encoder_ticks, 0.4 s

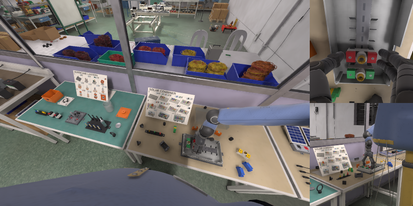R joints 82 44 -124 124 -59 -27 -15, 482 -232 49, -1 0 -100, -100 1 1, 85, tips 0 -55 177, 15 53 178, -15 53 178. Torso joints 844. Base. Camera 132 12 905, 62 16 -77, 24 -97 -1
2976,2551,635,3463,1378,1746,1880,85,0,-55,177,15,53,178,-15,53,178,844,0,0,2048

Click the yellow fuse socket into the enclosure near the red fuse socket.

3017,2623,637,3494,1360,1772,1786,100,0,-62,177,15,60,178,-15,60,178,844,0,0,2048
